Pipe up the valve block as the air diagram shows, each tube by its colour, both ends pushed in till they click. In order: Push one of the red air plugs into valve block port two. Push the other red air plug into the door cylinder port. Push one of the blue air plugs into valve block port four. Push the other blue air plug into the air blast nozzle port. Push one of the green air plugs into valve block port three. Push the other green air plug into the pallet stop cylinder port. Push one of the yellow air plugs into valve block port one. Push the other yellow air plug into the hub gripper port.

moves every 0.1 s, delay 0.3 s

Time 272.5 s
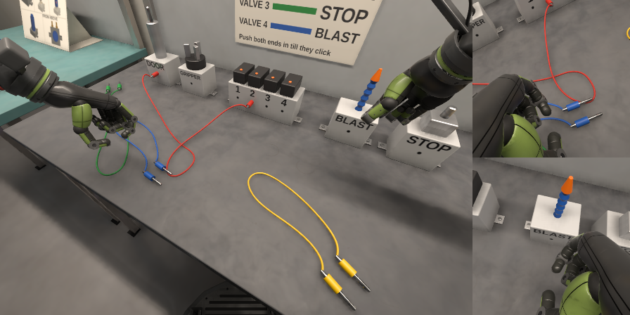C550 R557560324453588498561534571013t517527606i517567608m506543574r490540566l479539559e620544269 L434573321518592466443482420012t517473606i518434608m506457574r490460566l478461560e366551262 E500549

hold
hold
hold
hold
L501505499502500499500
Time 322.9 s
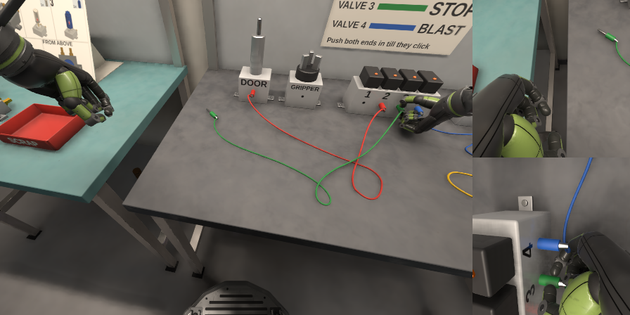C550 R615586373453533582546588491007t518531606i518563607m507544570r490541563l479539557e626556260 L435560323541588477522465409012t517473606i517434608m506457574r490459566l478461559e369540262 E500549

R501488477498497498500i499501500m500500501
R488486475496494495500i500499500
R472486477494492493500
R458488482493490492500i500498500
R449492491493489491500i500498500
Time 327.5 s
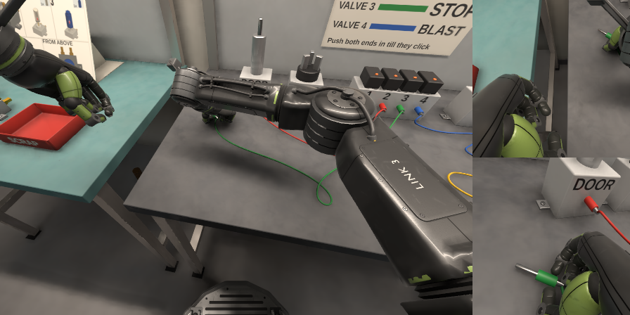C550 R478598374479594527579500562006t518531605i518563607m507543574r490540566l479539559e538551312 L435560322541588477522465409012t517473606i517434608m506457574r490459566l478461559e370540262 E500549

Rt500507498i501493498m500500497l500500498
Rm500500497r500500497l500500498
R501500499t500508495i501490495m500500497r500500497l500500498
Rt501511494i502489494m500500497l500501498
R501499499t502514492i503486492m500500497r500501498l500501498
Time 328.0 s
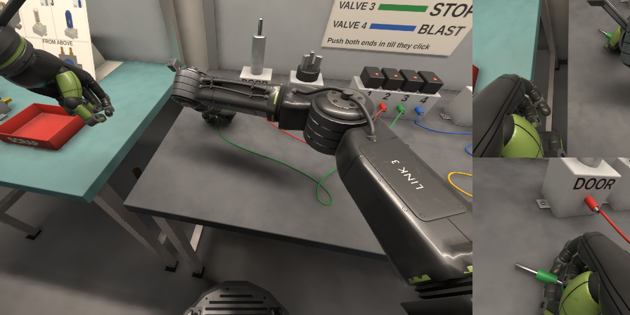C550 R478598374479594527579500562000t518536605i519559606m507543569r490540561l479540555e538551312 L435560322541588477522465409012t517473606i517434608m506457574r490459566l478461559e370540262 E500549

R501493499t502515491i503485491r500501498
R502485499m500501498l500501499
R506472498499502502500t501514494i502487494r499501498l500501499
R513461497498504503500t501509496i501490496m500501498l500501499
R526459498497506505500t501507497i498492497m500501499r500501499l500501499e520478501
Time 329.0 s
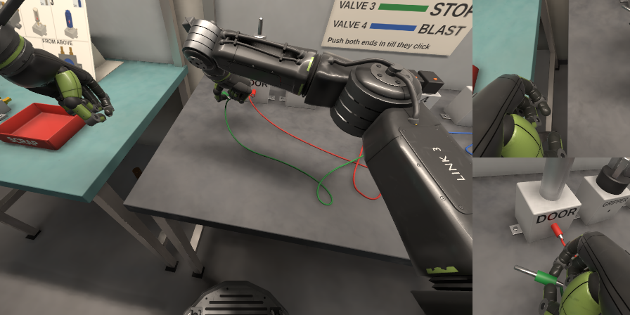C550 R491579374474593525584509553001t518535606i518558607m507545562r490543555l478542550e547542312 L435560322542588477522465409012t517473606i517434608m506457574r490459566l478461559e370540262 E500549

R550499501496508507500t501508496i501493496e538504493
R543499500496508507500e532505492
R531499500497507506500e523504493
R519499500499505504500
R509499499499503502500
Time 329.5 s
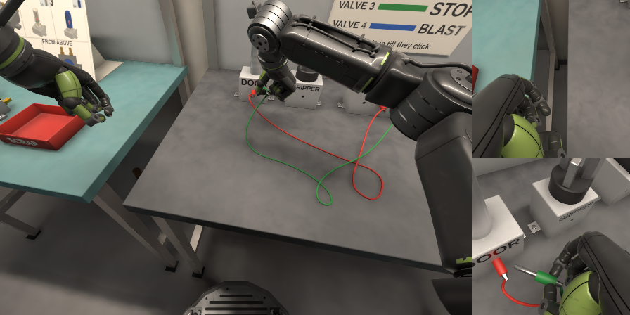C550 R518577375466591522589524538001t518535606i518558607m507545562r490543555l478542550e571543310 L435560322541588477522465409012t517473606i517434608m506457574r490459566l478461559e369540261 E500549

R503499499
R501499499500500500500
R500499499
hold
B500495499
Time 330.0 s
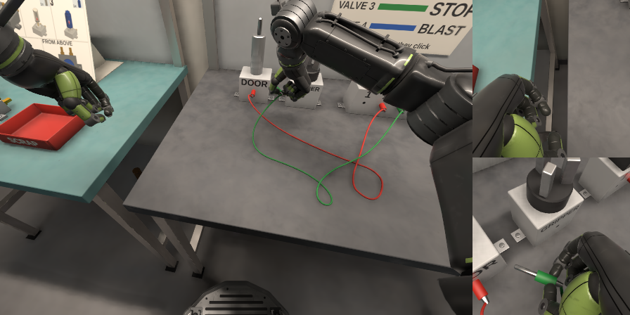C550 R525577375462590523590530531001t518535606i518558607m507545562r490543555l478542550e578544308 L435560322542588477522465409012t517473606i517434608m506457574r490459566l478461559e369540261 E500549

B499487497
B498478495
B497470493
B496461491
B495454489
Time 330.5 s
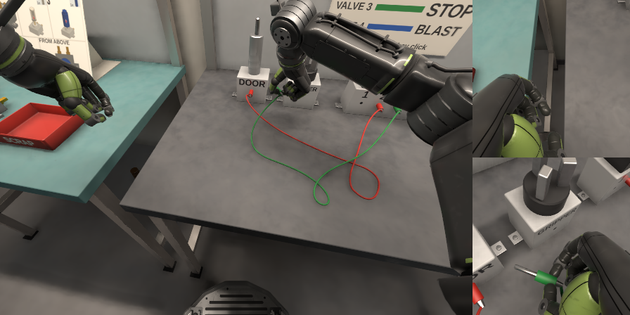C550 R526577375463590523590530532001t518535606i518558607m507545562r490543555l478542550e580544308 L436560322542588477522465409012t517473606i517434608m506457574r490459566l478461559e371540261 E500549

B495447488
B494442487
B493437486
B493433484
B493432484
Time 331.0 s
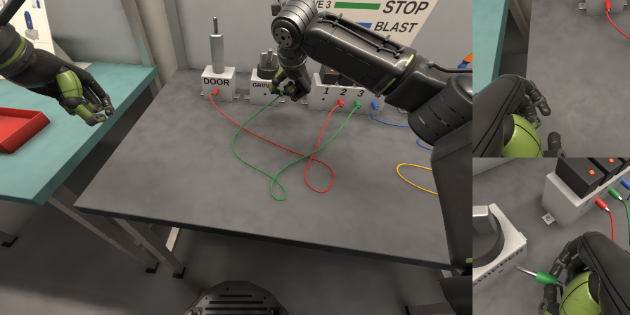C550 R526577375462590523590530532001t518535606i518558607m507545562r490543555l478542550e575544308 L435560322542588477522465409012t517473606i517434608m506457574r490459566l478461559e367540261 E500549

B493431484
B492430484
B493431484
B493433484
B493437485
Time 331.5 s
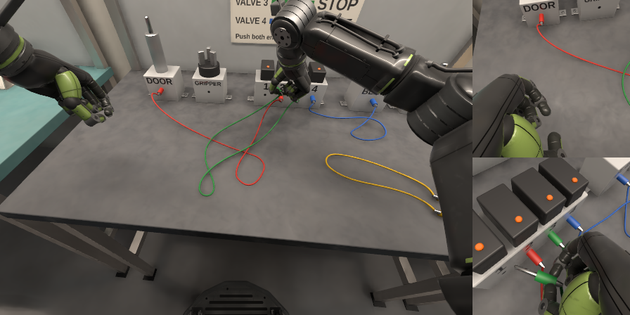C550 R525577375462590523590530532001t518535606i518558607m507545562r490543555l478542550e574544309 L435560322541588477522465409012t517473606i517434608m506457574r490459566l478461559e365540261 E500549

B494443487
B495448488
B495455489
B496462491
B497470493
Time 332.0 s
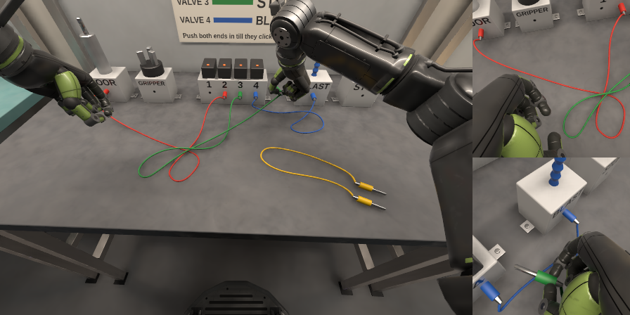C550 R525577375462590523590530532001t518535606i518558607m507545562r490543555l478542550e574544309 L435560322541588477522465409012t517473606i517434608m506457574r490459566l478461559e365540261 E500549

B498479495
B499488497
hold
hold
hold
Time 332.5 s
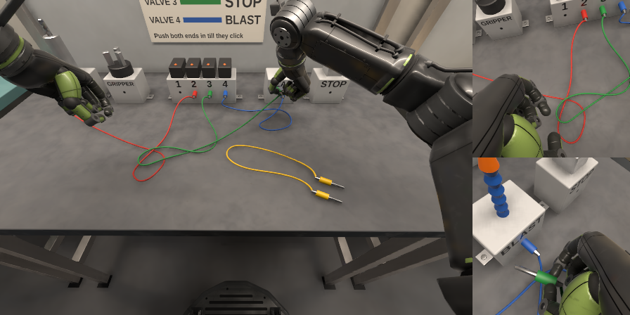C550 R525577375462590523590530532001t518535606i518558607m507545562r490543555l478542550e576544308 L435560322541588477522465409012t517473606i517434608m506457574r490459566l478461559e367540261 E500549

hold
hold
R507499496500501501500 L499496500500504500500
R513499492499503503500 L494492501500509500500
R524499487499505504500 L486487502500514500500
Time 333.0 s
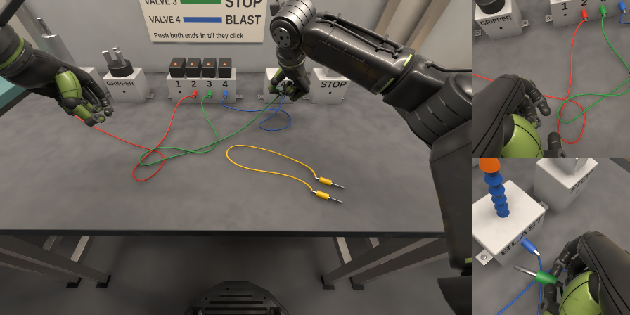C550 R525577375462590523590530532001t518535606i518558607m507545562r490543555l478542550e578544308 L435560322542588477522465409012t517473606i517434608m506457574r490459566l478461559e369540261 E500549

R535499482499506505500 L480481503501517500500
R545499481499506506500 L476476505501519500500
R550498484498506506500t502509495i502492496 L473473505500520501500
R552499490498507506500t501509496i501493497e534504476 L471473506500520501500
R551500495499506506500e530501477 L471473506500519500500e508489512
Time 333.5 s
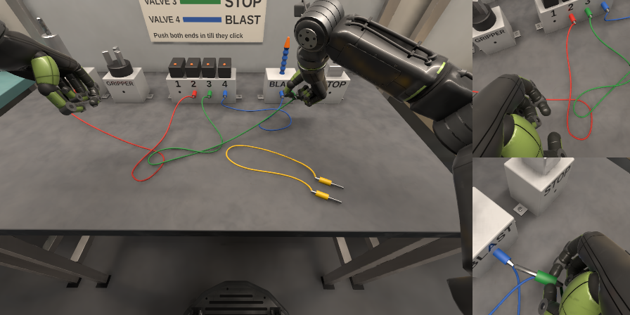C550 R537577369458587525590536525001t518535606i518558607m507545562r490543555l478542550e588546304 L427554324536588468501466406012t517473606i517434608m506457574r490459566l478461559e369540261 E500549

R549499500499506505500 L470473506500519500500
R544499503499506505500 L471472506501520501500
R533506508499507506500 L474477505501520501500
R522512512500507506500 L478480504501519501500e515477513
R511519513500507505500 L484485503500516501500e513473504
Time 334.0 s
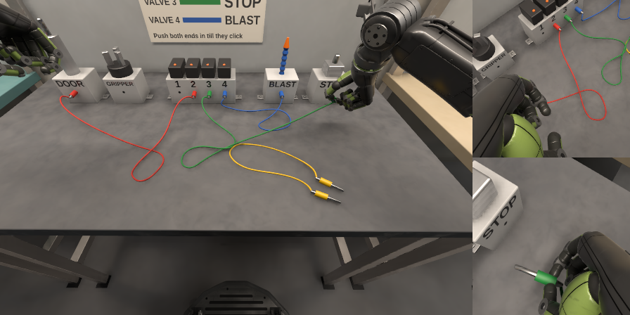C550 R563577367452583528588546513001t518535606i518558607m507545562r490543555l478542550e605548292 L410540327522588458468466412012t517473606i517434608m506457574r490459566l478461559e373535268 E500549

R504522512500506505500 L490489501500511500500e510477501
R501518509500505505500 L496495500501506500500e505488500
R500512506500504503500 L499499499
hold
R500500500
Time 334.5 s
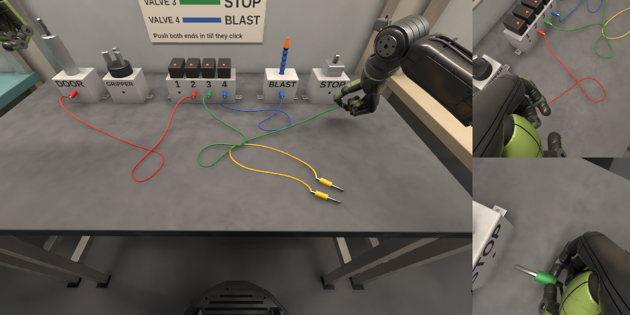C550 R570586374447578532583556502001t518535606i518558607m507545562r490543555l478542550e607553290 L401532329509588454445466424012t517473606i517434608m506457574r490459566l478461559e379524272 E500549

L500499499
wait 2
R500499499500500501500
R500499500
R500499502
R500499504
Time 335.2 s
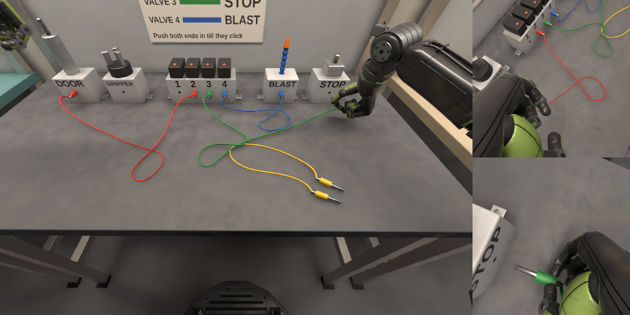C550 R570588375446577534582557500001t518535606i518558607m507545562r490543555l478542550e607554291 L401532329508589454444466424012t517473606i517434608m506457574r490459566l478461559e380523272 E500549

R500499505500501500500
R500499505
R499499505
R500499505
R500499504
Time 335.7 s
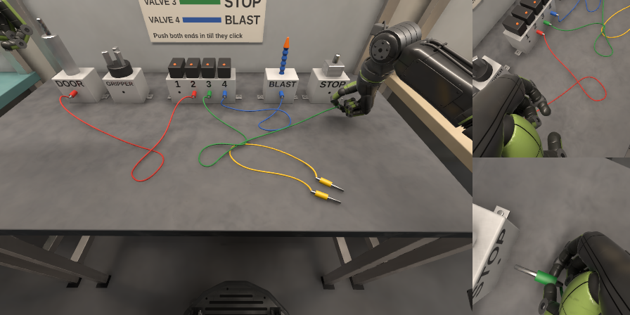C550 R570588377446577534582558500001t518535606i518558607m507545562r490543555l478542550e605554292 L401532329508588454444466424012t517473606i517434608m506457574r490459566l478461559e380523272 E500549

R500499504
R500499504
R500499504
R501499504
R501499504
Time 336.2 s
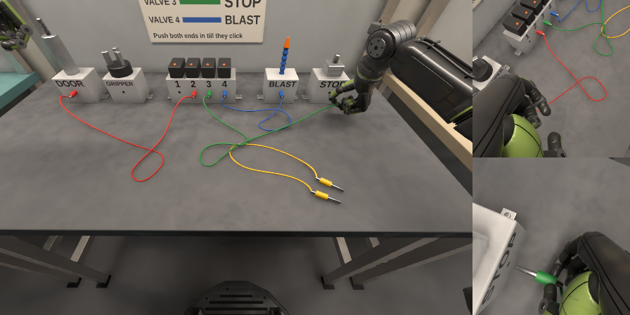C550 R570588380446577534582558499001t518535606i518558607m507545562r490543555l478542550e603554294 L401532329508588454444466424012t517473606i517434608m506457574r490459566l478461559e380523272 E500549

R500499504
R500498502
hold
hold
hold
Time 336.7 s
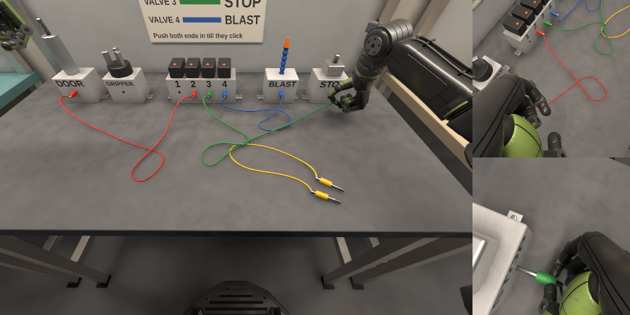C550 R570588383446577534582558499001t518535606i518558607m507545562r490543555l478542550e601554296 L401532329508588454444466424012t517473606i517434608m506457574r490459566l478461559e380523272 E500549

hold
hold
R502500499
hold
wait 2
R500499503
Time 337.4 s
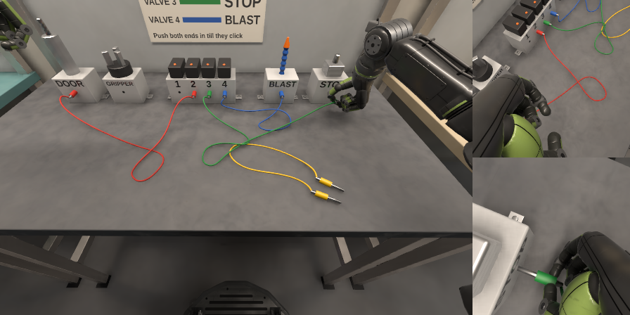C550 R570588383446577534582558499001t517535606i518558607m507545562r490543555l478542550e601554296 L401532329509588454444466424012t517473606i517434608m506457574r490459566l478461559e380523272 E500549

R500499507
R500499509
R501499509500500500500t503509496i502491495
R501499509t504511495i502490494
R500500509t504513493i502488493
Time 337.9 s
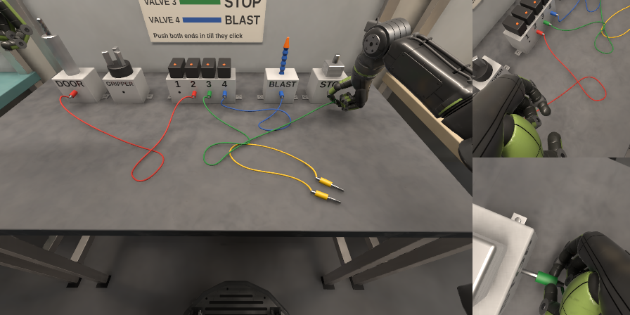C550 R570588385446577534582558499001t516535606i518558607m507545562r490543555l478542550e599553297 L401532329508589454444466424012t517473606i517434608m506457574r490459566l478461559e380523272 E500549

R501500508t504515492i503487492 L501499500
R501500508t505517491i503485491
R501500510t506518490i504484489
R502500511
R502501511t505518490
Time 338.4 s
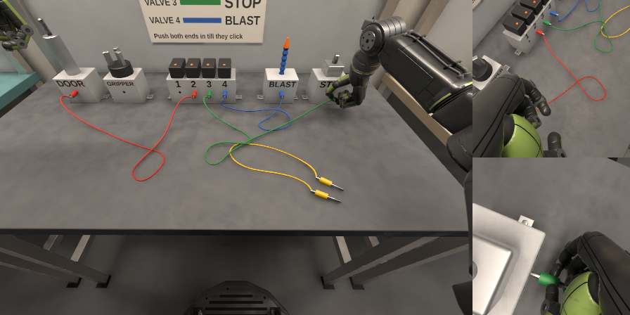C550 R570588389446577534582558499001t515536605i518558607m507545562r490543555l478542550e596553300 L401532329509589454444466424012t517473606i517434608m506457574r490459566l478461559e380523273 E500549

R502501510
hold
R502500505500500500500
hold
hold
